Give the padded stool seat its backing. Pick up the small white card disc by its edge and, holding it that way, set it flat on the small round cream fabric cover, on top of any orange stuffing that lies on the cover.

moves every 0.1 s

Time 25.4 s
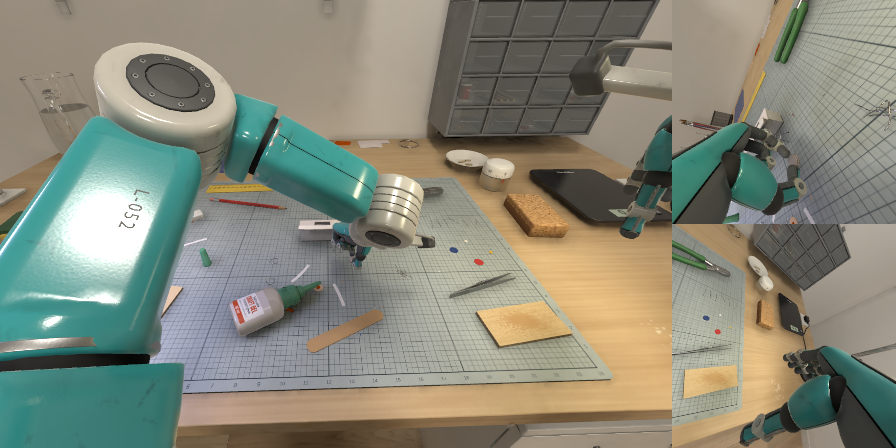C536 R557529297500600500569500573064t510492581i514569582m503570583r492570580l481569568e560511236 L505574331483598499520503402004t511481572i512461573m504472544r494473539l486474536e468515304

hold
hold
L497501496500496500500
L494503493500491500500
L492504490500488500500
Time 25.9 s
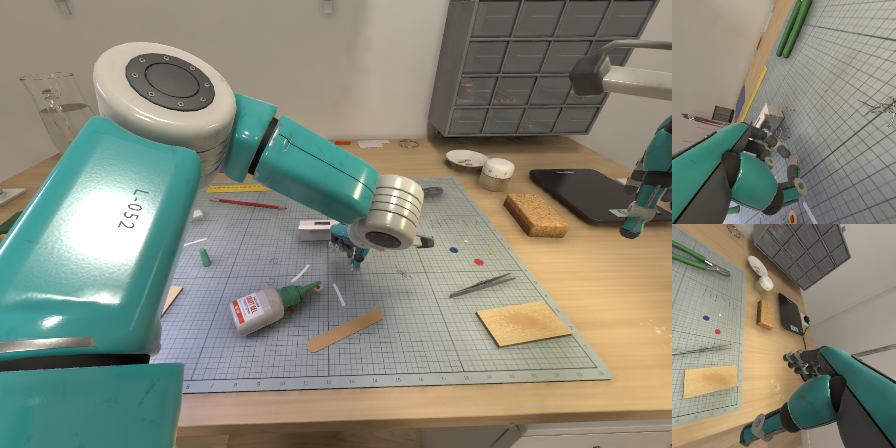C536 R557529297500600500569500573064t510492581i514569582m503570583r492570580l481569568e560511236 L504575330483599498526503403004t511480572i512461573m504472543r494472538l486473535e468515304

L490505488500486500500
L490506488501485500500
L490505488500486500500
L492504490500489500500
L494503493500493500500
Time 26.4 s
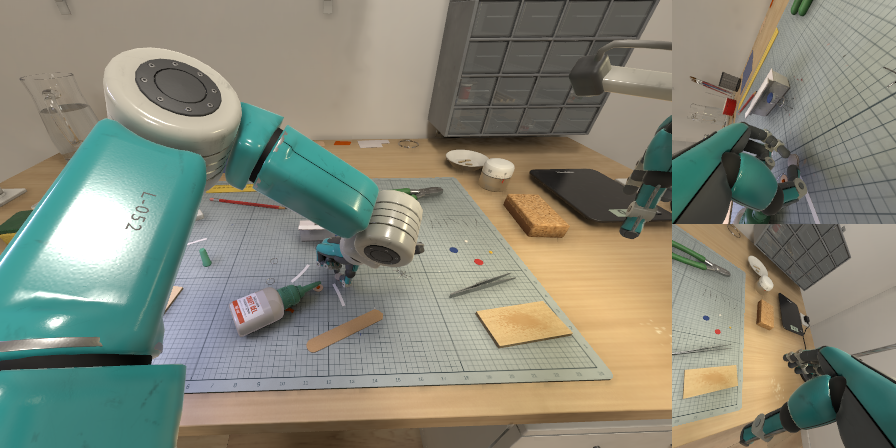C536 R557529297500600500569500573064t510492581i514569582m503570583r492570580l481569568e560511236 L500578324484599494548503412004t511480572i512461573m504472543r494472538l486473535e469516304

L497501495
L499500497500499501500
hold
hold
L496499498
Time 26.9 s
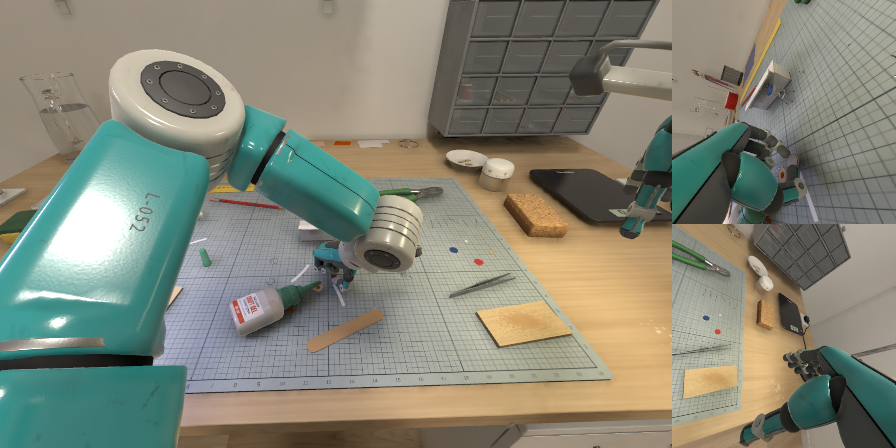C536 R557529297500600500569500573064t510492581i514569582m503570583r492570580l481569568e560511236 L499578324483598494551503414004t511480572i512461573m504472543r494472538l486473535e469516304

L492499496
L489499495
L489500495
L491500496
L492500496
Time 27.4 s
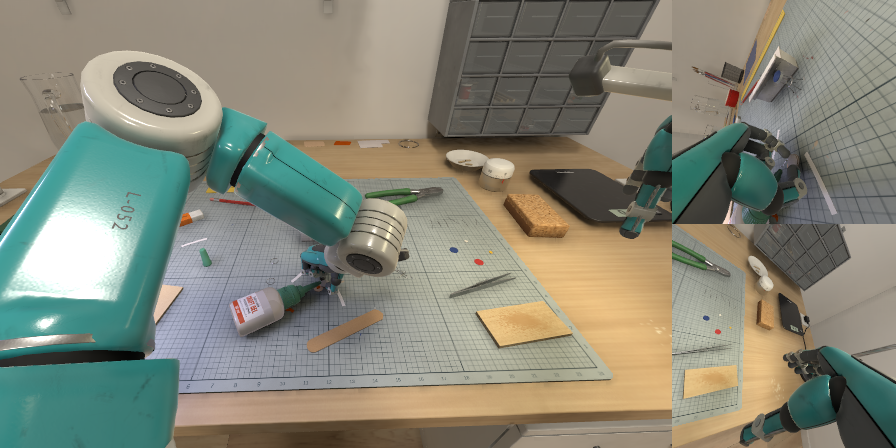C536 R557529297500600500569500573064t510492581i514569582m503570583r492570580l481569568e560511236 L494578322483598494551503414004t511480572i512461573m504472543r494472538l486473535e464516304

L494501496
L496501497
L497501499
hold
hold
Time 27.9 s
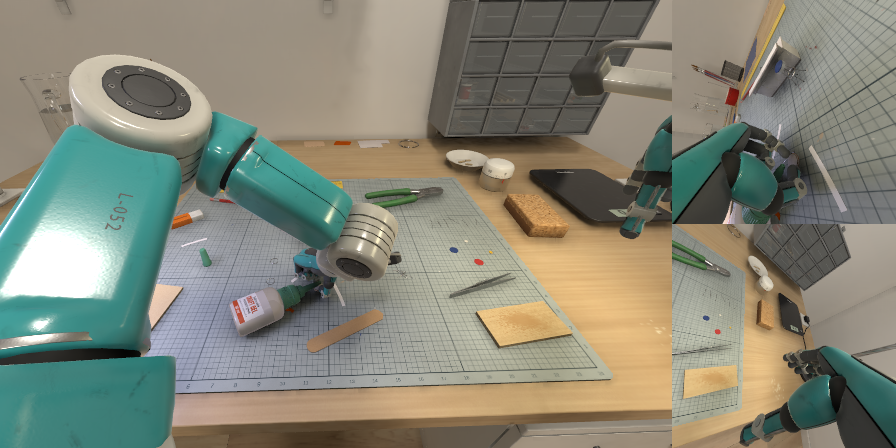C536 R557529298500600500569500573064t510492581i514569582m503570583r492570580l481569568e560511236 L492579322483598494551503414004t511480572i512461573m504472543r494472538l486473535e463517304

L499499499
hold
hold
hold
Lt500497499i501503498
Lt501500500i500501500
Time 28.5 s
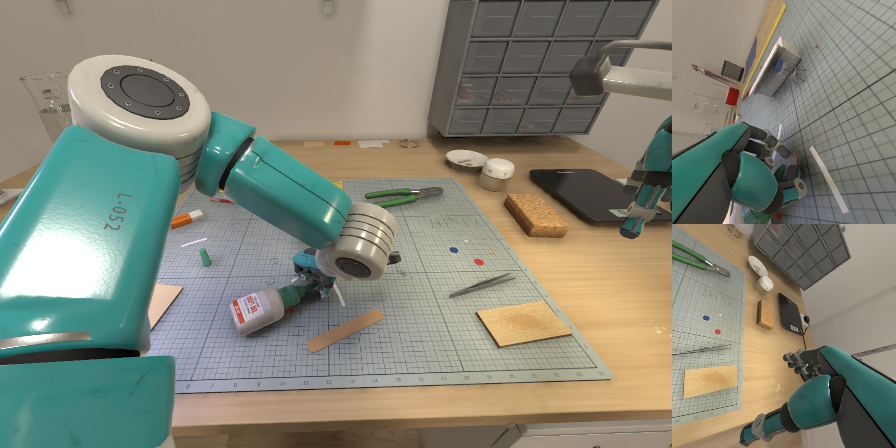C536 R557529298500600500569500573064t510492581i514569582m503570583r492570580l481569568e560511236 L492579322483598494551503414004t511481572i512461573m504472543r494472538l486473535e462517304

Lt500502500i500498500
Lt499505500i499495500
Lt499508501i499490500m500500502r500500501l500500501
Lt499504500i499492500m500500504r500501502l500501502
Lm500500504r500502502l500501502
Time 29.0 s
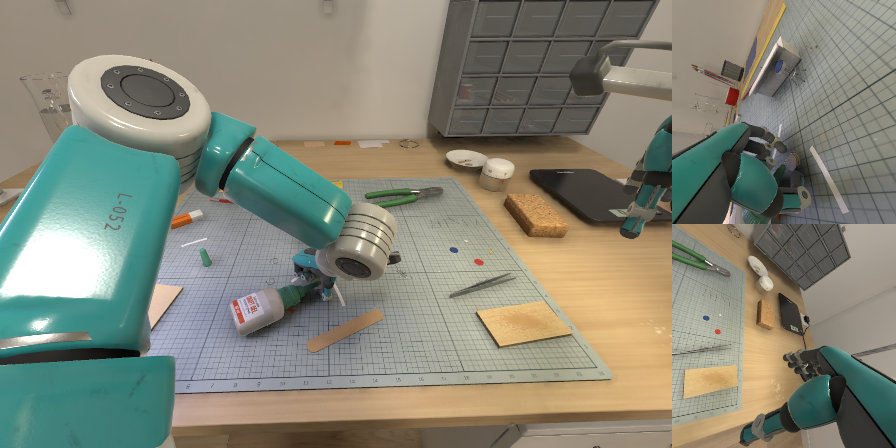C536 R557529298500600500569500573064t510492581i514569582m503570583r492570580l481569568e560511236 L492579322483598494551503414014t511487573i511453573m504472544r494473539l486473536e462517304

Lm500500504r500502502l500500502
L501497499r500501502
L504494501r500499503l500501502
L507487501
L509480500
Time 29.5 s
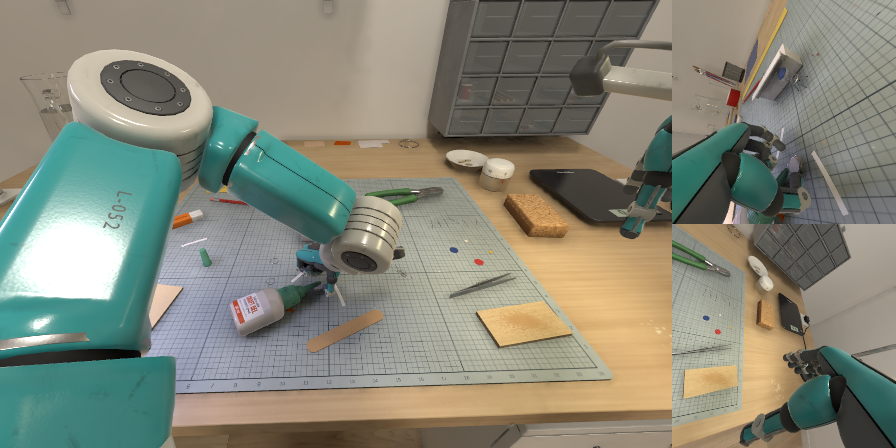C536 R557529298500600500569500573064t510492581i514569582m503570583r492570580l481569568e560511236 L494577322483598494551503414015t510486572i511452573m504472548r494474543l486474539e463516304

L507475496
L504473492
L502474490
L501478491
L500482493
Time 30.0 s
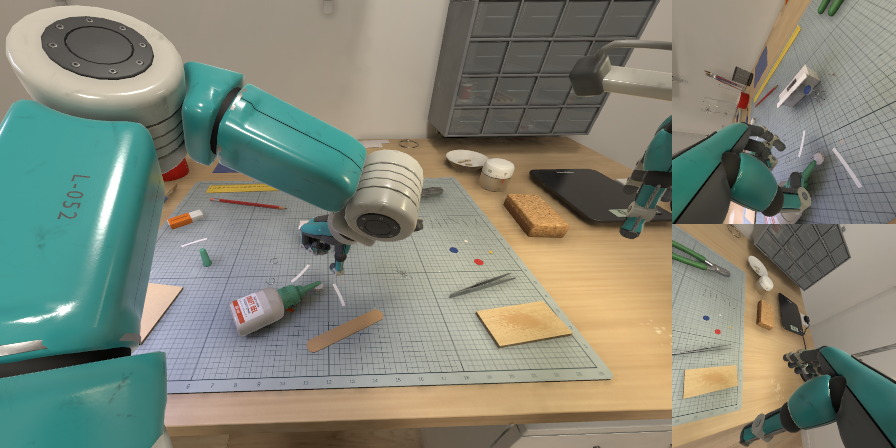C536 R557529297500600500569500573064t510492581i514569582m503570583r492570580l481569568e560511236 L496564320483598494551503414015t510486572i511452573m504472548r494473544l486475539e462510301

L500487494
L500492496
L500496497
hold
hold
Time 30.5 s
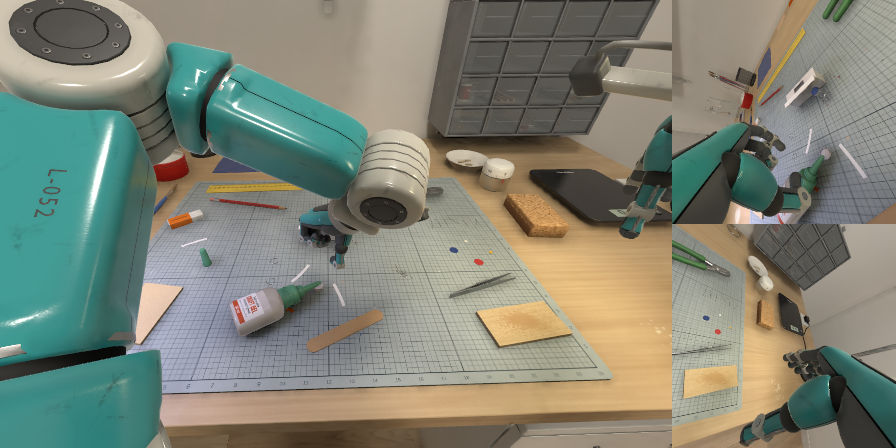C536 R557529298500600500569500573064t510492581i514569582m503570583r492570580l481569568e560511236 L496560318483598494551503414015t510486572i511452573m504472548r494473544l486475539e462508300

hold
hold
hold
hold
hold
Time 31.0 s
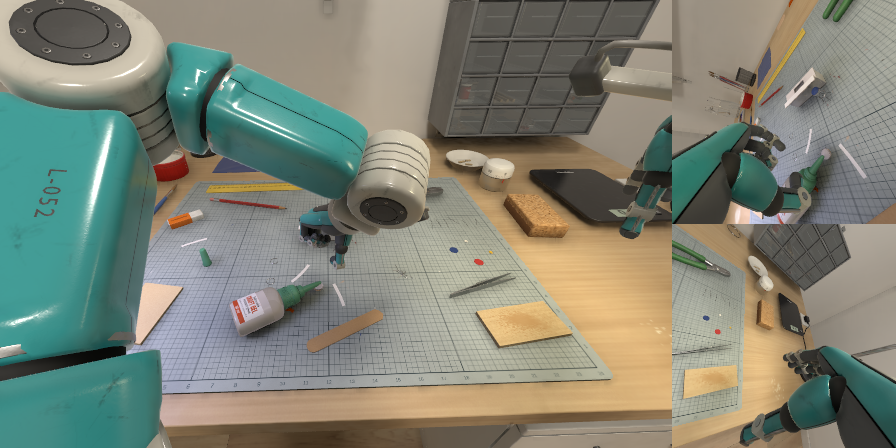C536 R557529298500600500569500573064t510492581i514569582m503570583r492570580l481569568e560511236 L496560318483598494551503414015t510486572i511452573m504472548r494473544l486475539e462508300

hold
hold
hold
hold
hold
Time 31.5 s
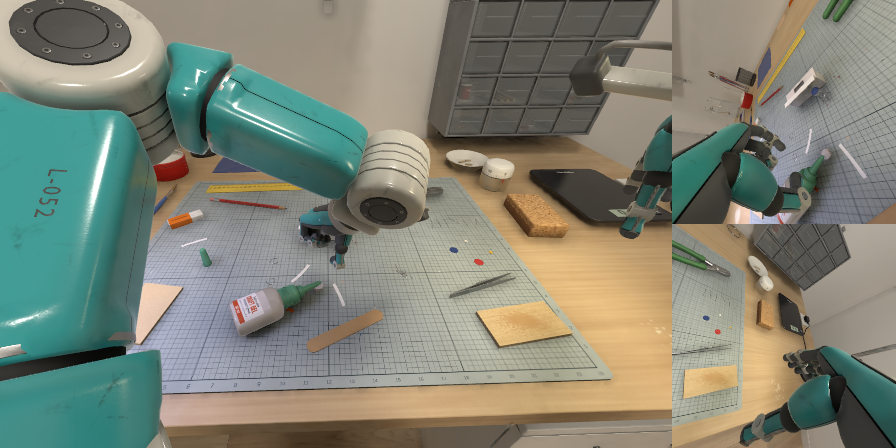C536 R557529298500600500569500573064t510492581i514569582m503570583r492570580l481569568e560511236 L496560318483598494551503414015t510486572i511452573m504472548r494473544l486475539e462508300

done
